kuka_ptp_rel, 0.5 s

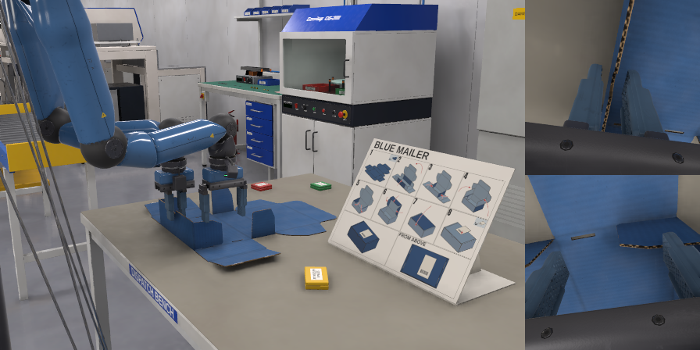R joints -13 6 90 0 -97 -78, 464 -129 887, -1 0 -100, -100 0 1, 93. L joints -37 3 90 0 -94 -52, 378 -13 868, 0 0 -100, 100 0 0, 22. Torso joints 804. Base. Camera -146 -1398 1342, 48 84 -24, 87 -50 -1

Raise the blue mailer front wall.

R: GRIP(94.0)
L: PTP_REL {A1 -0.17, A2 -0.02, A3 -0.82, A4 -0.22, A5 0.80, A6 -0.04}
L: GRIP(0.0)
